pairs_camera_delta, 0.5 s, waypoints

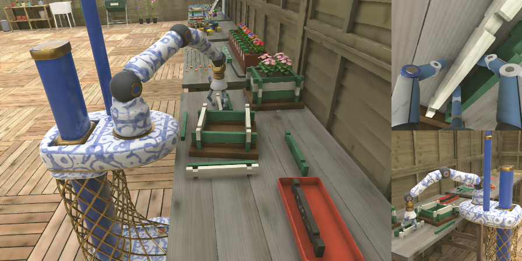R 129 -148 1522, 5 87 49, 100 -4 -2, 63, tips 0 -29 147, 39 23 147, -39 22 146. Base. Camera 661, -5 -87 -49

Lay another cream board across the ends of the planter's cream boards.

position x=+0 y=+1 z=+1 rotation rx=-0.1 ry=+0.0 rz=+0.0 grip=-13 thumb thumb_x=+0 thumb_y=+5 thumb_z=+2 index index_x=-6 index_y=-4 index_z=+1 middle middle_x=+6 middle_y=-3 middle_z=+1 | base forward=+0 left=+0 turn_left=+0.0
